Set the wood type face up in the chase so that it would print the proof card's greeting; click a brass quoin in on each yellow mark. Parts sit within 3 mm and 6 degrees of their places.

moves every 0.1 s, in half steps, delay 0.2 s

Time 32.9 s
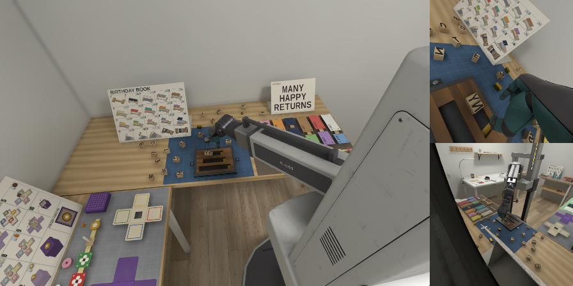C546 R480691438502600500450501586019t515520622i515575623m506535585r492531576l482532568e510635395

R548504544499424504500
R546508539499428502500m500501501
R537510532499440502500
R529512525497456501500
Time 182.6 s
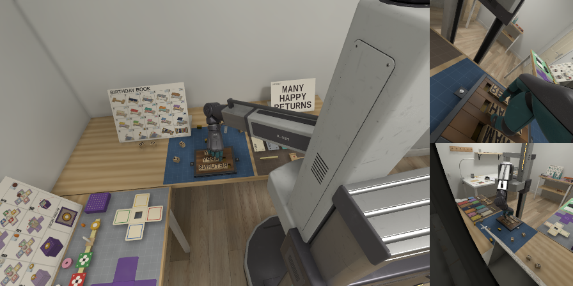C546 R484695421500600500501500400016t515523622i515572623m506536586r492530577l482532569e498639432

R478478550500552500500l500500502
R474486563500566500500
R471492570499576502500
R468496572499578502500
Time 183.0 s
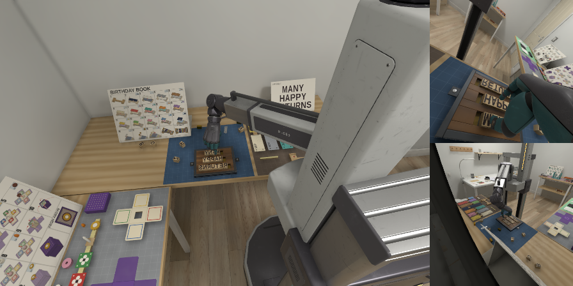C546 R480690429501600500470500405020t515521622i515574623m506536587r492531578l482532570e501636438

R468500573502578501500
R468508572502576501500
R470514568502572501500
R476516557502560501500
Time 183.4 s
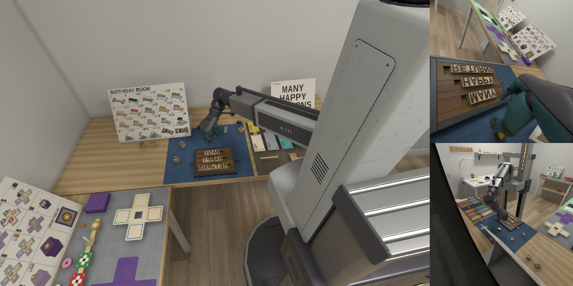C546 R473690445501600499422500438020t515520622i515574623m506536587r492531578l482532571e507635446

R483518543502548501500
R490516528502530501500
R497510516501516503500
R500506506
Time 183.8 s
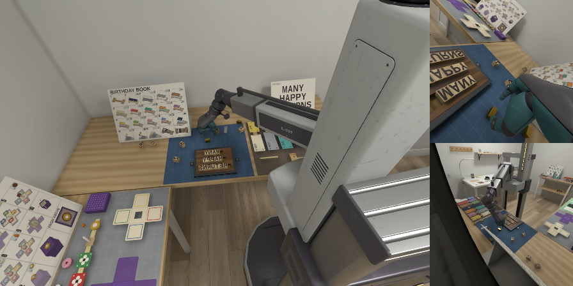C546 R468694456501600499403500475020t515520622i515574623m506536587r492531578l482532571e509638448

R502502501502502501500
hold
hold
R499506502
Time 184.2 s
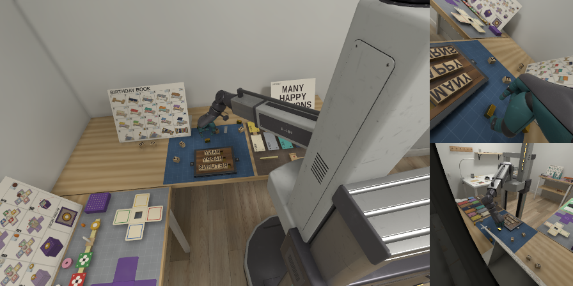C546 R468695457500600500402500479020t515520622i515574623m506536587r492531578l482532571e509639448

R499514502500502500500
R500520500
R500522500500502500500t500502500i500499500
R499522502t500505500i500496500
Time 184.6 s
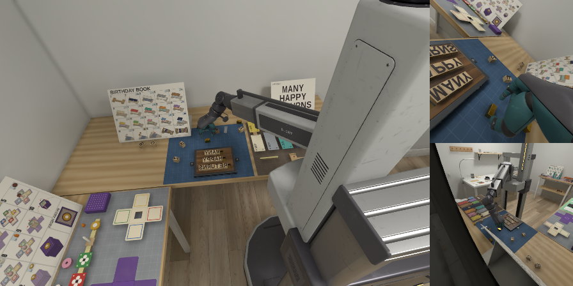C546 R467697457500600500402500480020t515520622i515574623m506536587r492531578l482532571e509640447

R501520503
R502516501t500504500i500496500
R502510501t500504500i500495500
Ri500495500
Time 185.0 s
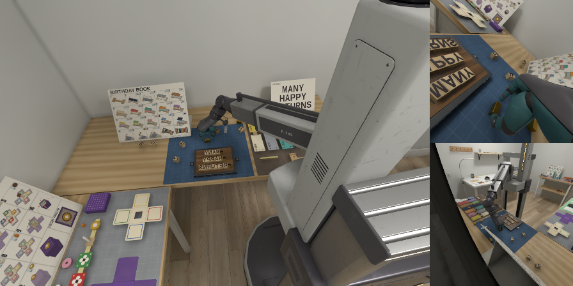C546 R467702457500600500402500481014t515525622i515571623m506536587r492531578l482532571e509645447

R501502503t500504500i500495499
Rt500499500i500499500
Rt501506498i501493499m500499499r500500499l501500499
Rt501513496i502486498m500498496r500499496l501499497
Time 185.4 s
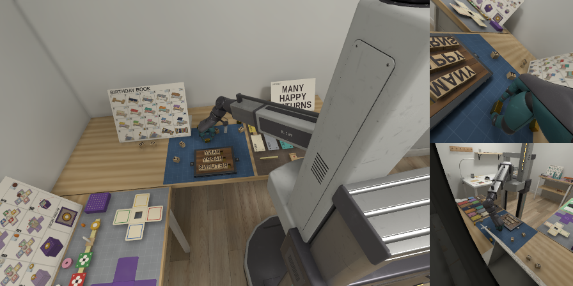C546 R467703457500600500402500481010t515527622i515567623m506536587r492531578l482532571e509646447

Rt502519494i503481496l502499496
Rm500498496r500499496l502499496
Rt501520494i502482496m500498496r500499496l502500496
R502498501m500498496r500499496l502500496
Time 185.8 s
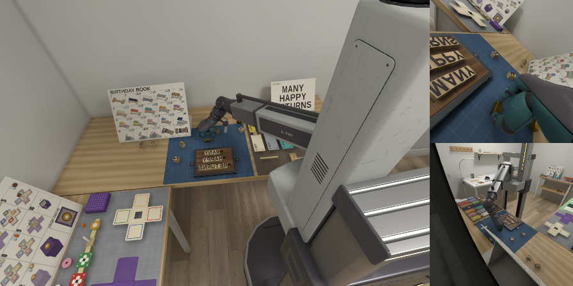C546 R467703457500600500402500481007t515527622i516565623m506535583r492530575l483531567e509646447

R502494501t502519494m500499496r500499496l501499496
R502488501m500499496r500499496l501499496
R503476499500498500500m500499496r500499496l500499496
R505466498500492500500i502484496m500499496r500499496
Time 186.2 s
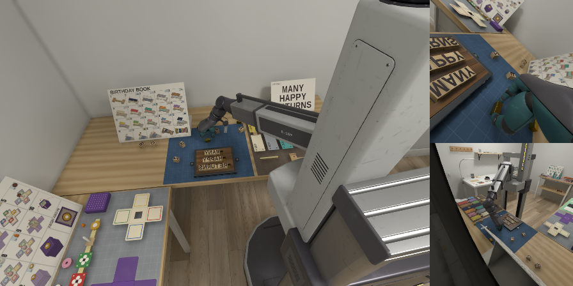C546 R467702457500600500402500481007t515527622i515564622m506533579r492529571l484530562e509646447

R510462489500478500500m500499496r500499496l500501498
R517464481500466500500
R524470473500450500500m500500497r500500497l500501499
R532480464498438499500
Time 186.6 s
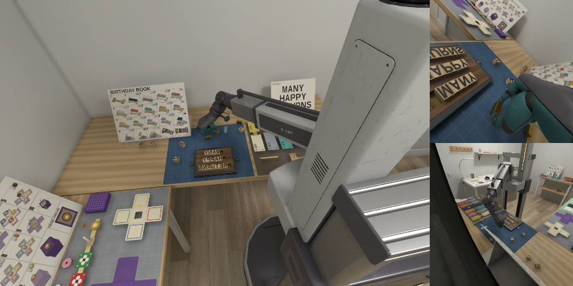C546 R469695455500600501405500469006t515527622i515564622m507532574r492528567l483530558e509640447

R534488459498428499500
R534494457498424499500t502520493m500501498r499501498l501500499
R536498458498424499500
R536502458498426499500
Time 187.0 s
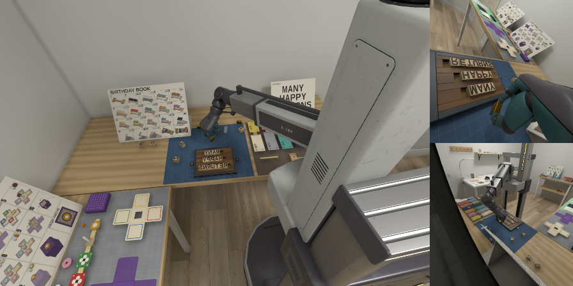C546 R476691445500600501436501423006t515527622i515564622m507532572r492528565l483531557e507636449

R534506457498428499500
R533510461498432499500
R526514469499446497500
R519516477499460497500
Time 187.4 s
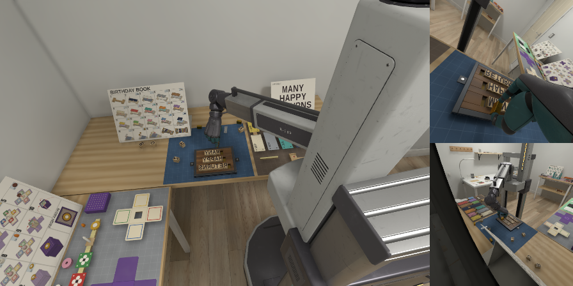C546 R484692436499600501485501401007t515527622i515564622m507533570r492529565l483531556e501637445

R513512488498474499500
R506508496498488499500
R504506499
hold
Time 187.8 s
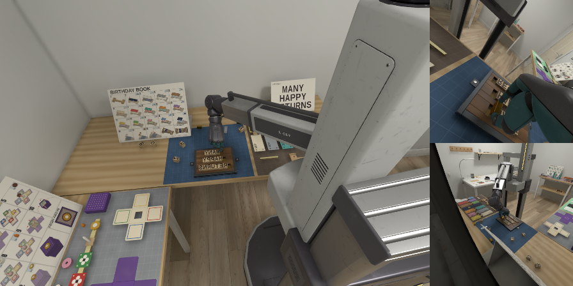C546 R486695432500600500506500400007t515527622i515564622m507533570r492529565l483531556e498639442

hold
hold
R500502500
R498506499
R500508500
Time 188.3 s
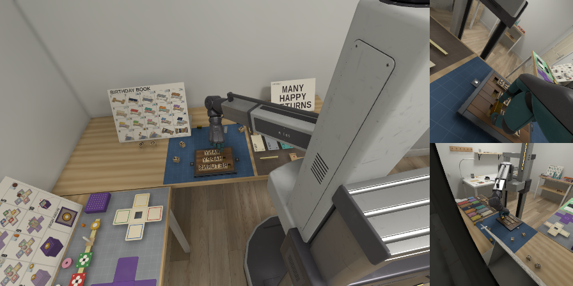C546 R486695432500600500506500400007t515527622i515564622m507533570r492529565l483531556e498640442

R500508500
R499510502
R501510503
R501510503
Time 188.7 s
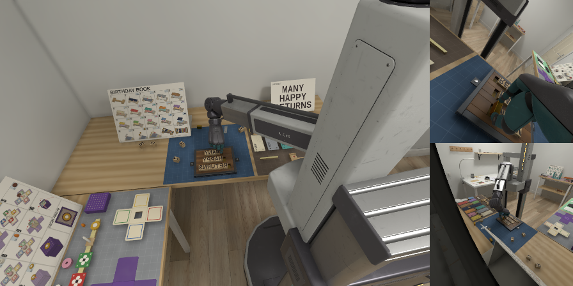C546 R486698432500600500506500400006t515527622i515564622m507533570r492529565l483531556e498642442

R502510501
R502508501
R503506503
R504508501
